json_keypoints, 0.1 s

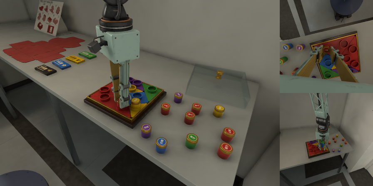R 526 -415 893, 0 0 -100, 34 94 0, 33. Base. Camera 203 -745 1236, 65 50 -57, 61 -79 1
{"arm": {"points": [526.0, -414.9, 1013.3, 517.1, -439.9, 893.4, 535.2, -390.4, 893.3]}, "base": [0.0, 0.0, 0.000]}

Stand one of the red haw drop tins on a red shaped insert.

{"arm": {"points": [526.1, -414.8, 1012.5, 515.4, -444.8, 892.6, 537.0, -385.6, 892.5]}, "base": [-0.2, 0.0, 0.000]}
